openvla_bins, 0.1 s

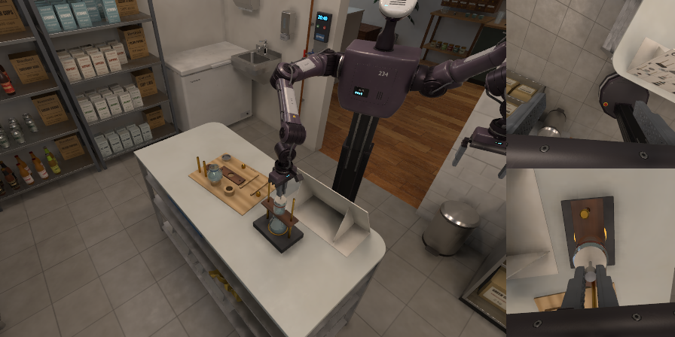R 115 98 1159, -1 76 64, -77 41 -49, 13. L 685 -2 858, 0 76 65, -88 -31 37, 110. Base. Camera 1087, 0 -76 -65

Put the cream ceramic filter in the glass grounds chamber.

128 129 129 128 128 128 15 128 128 128 128 128 128 255 128 128 128
